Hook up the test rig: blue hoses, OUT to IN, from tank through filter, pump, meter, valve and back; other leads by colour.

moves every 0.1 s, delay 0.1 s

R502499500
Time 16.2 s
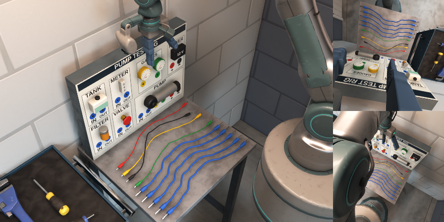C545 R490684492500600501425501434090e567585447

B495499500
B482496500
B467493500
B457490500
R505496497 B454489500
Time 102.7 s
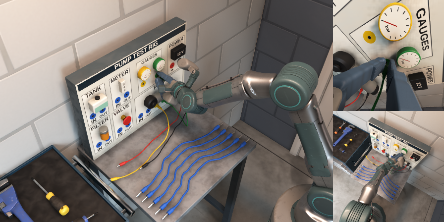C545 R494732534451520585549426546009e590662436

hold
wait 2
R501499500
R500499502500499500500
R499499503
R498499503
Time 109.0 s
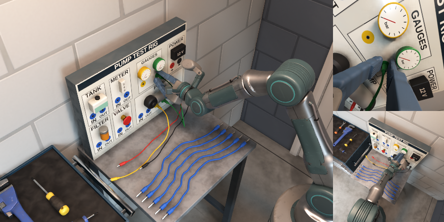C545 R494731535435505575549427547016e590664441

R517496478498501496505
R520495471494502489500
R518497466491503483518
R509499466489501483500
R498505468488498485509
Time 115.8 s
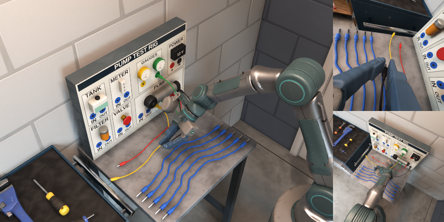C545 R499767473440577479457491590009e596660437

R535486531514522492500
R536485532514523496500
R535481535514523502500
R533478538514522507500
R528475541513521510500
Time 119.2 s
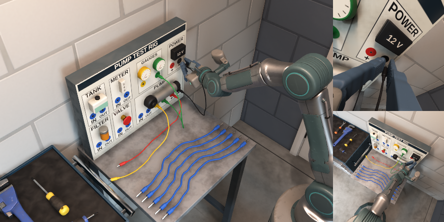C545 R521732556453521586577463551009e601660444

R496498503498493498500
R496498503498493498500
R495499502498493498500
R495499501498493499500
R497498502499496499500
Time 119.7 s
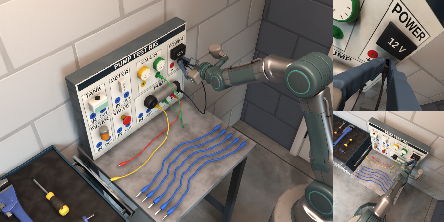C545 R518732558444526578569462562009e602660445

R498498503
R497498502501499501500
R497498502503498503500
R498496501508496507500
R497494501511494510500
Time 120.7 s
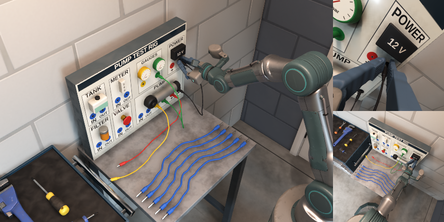C545 R517732559437518576566462564009e602662449

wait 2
R502499498
R503500497
R505499495
R506499494500501500500
R504499496497503496500
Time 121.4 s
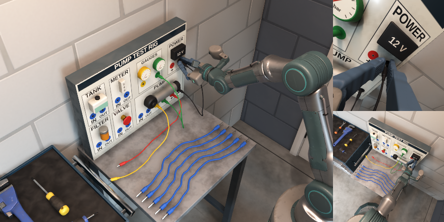C545 R518732558437517576566462564009e602662449

R501499499493505493500
R500498499494503495500
hold
hold
hold
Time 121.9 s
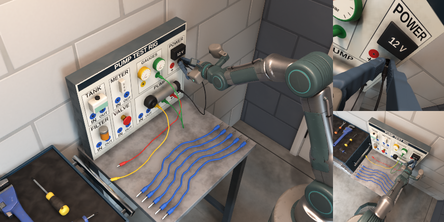C545 R519732558442527577567462564009e603660446

hold
R501498500
R501498502500500499500
R500499503
R498499503
R497498503501499501500
R497497502503498503500
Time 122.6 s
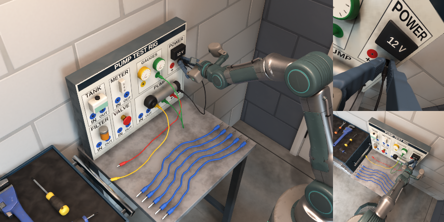C545 R518732559442527577566461564009e603661447

R498497501505497505500
R499496500506497506500
R498495500507496507500
R497494500507496507500
R496493501507496507500
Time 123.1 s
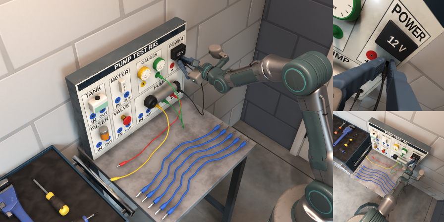C545 R517732560436516575566462564009e602663450

R500499499499501499500
hold
hold
hold
hold
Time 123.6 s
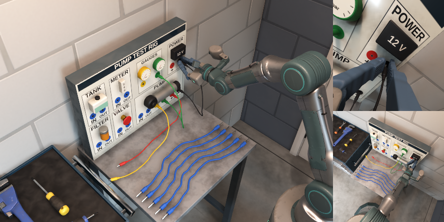C545 R517732560435514575566462564009e602663451

hold
R502500497
R504502496
R506501495
R506499494499500499500
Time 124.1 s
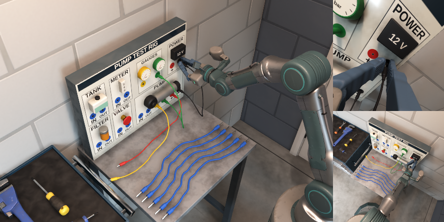C545 R518733559435514575566462564009e602663451

R504497496495503495500
R502497498491505491500
R500498498493504493500
hold
hold
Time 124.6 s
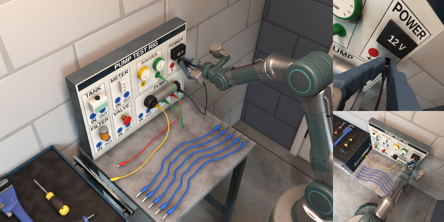C545 R519733558441527576566462565009e604660446

R500498500500500500500
hold
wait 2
R500498499
R499496500
R498494500500501500500
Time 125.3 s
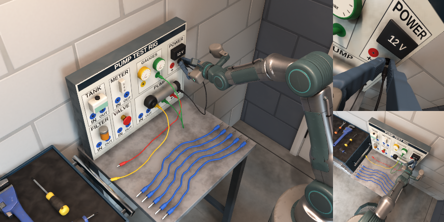C545 R519732558441527576566462565009e603660446

R498494500
R497496501
R497498502
R497498502502499502500
R498497502505498504500
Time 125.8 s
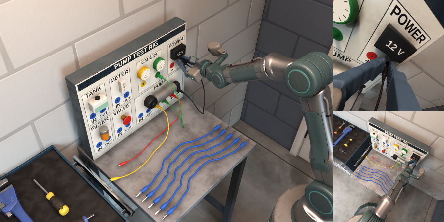C545 R517731559442527577567462564009e603661446

R498496501508496507500
R497495501510494510500
R496495503509495509500
R500499500499501499500
hold
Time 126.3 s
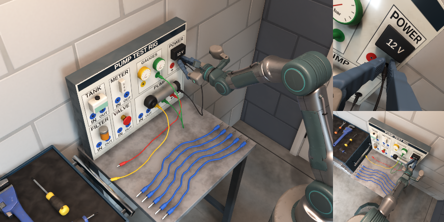C545 R517730559434510574567462564009e602664451

R499499499
hold
hold
hold
R501500498
R502500497
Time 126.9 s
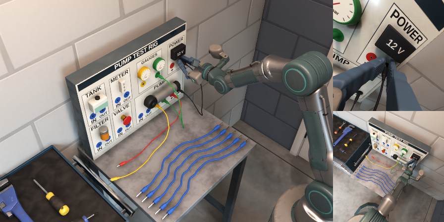C545 R517730559436515576567462564009e602662450

R504499495
R506498495499500499500
R505500497495503494500
R502502500491505491500
R500500499493504493500
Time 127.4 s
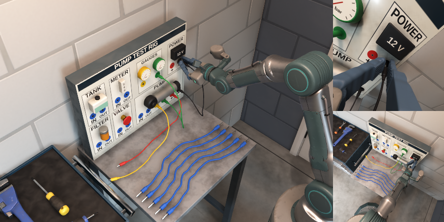C545 R519731558438519576566461564009e603661448

hold
R501499499
hold
hold
R501500499
R501502501
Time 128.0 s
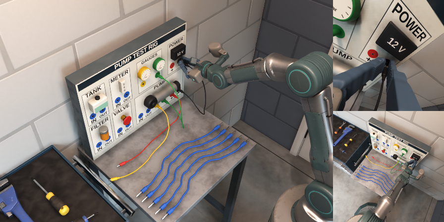C545 R519732558442528577566461564009e603660446

R500502502
R498500503
R498498503502500502500
R497497502504498504500
R498497501505497505500
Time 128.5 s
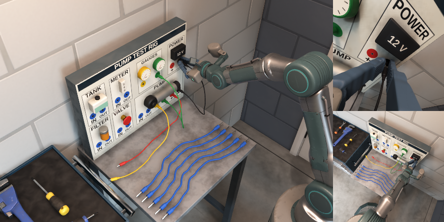C545 R518733560442527577567461564009e602661447

R499497500506496506500
R498497500507496507500
R498497500507496507500
R498496500507496507500
R497495501507496506500
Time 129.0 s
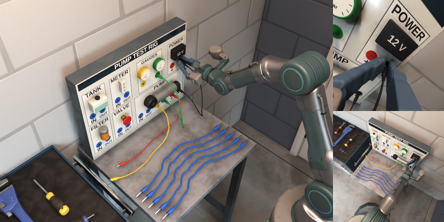C545 R517732560435512575567462564009e601664452

R495494502506497505500
R500499499500500500500
hold
R500499498499501499500
hold
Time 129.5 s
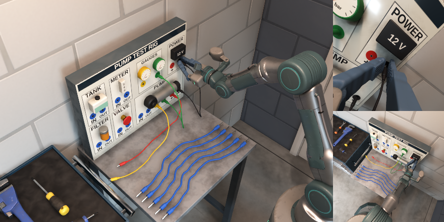C545 R517732560432505573566462564009e601665454

hold
hold
R498497500501499501500
R496495502502499502500
R495494503502499502500
R494494504502499502500
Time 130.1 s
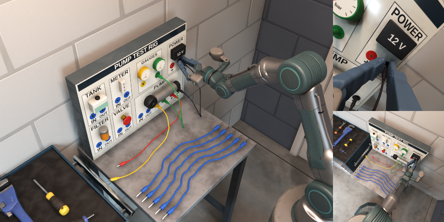C545 R517732560432504573567462564009e600666455

R496494502
R497495501502500502510
R497495501502500501507
hold
hold
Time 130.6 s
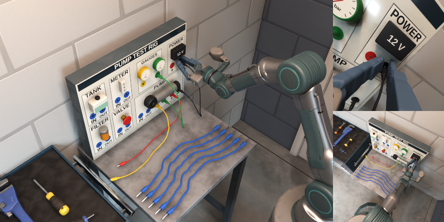C545 R516731561432503573567462564020e600666455

R500498499
R502498498499500499500
R504499498497501498500
R505500496497502498500
R503501495497502497500
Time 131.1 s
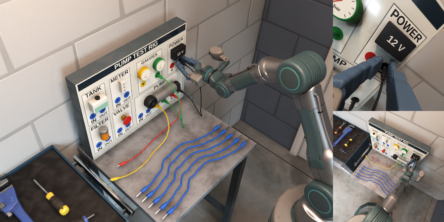C545 R517731561432505573566462564016e601665454

hold
hold
R501499499
R501499499500500500484
hold
